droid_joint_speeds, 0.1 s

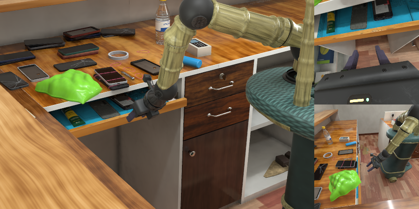R joints -73 66 -25 111 44 -24 18, 475 365 48, 71 6 -71, 8 -100 0, 50. Torso joints 614. Camera -934 1242 869, 75 -51 -42, -56 -83 1

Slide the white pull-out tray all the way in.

done
